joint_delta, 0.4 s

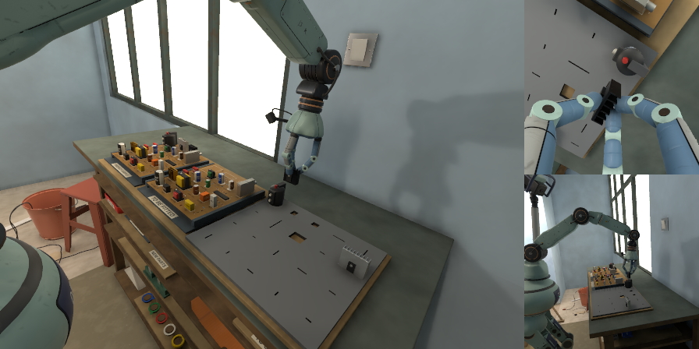R joints 7 46 67 -1 68 -6, 575 -75 943, -16 -1 -99, 99 -1 -16, 11, tips 0 -20 147, 10 6 145, -7 6 146. Torso joints 291. Base. Camera 64 -404 1197, 69 59 -42, 68 -73 9

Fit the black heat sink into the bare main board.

R403490522507490594489t500506498i500498500m502494498 B500500500
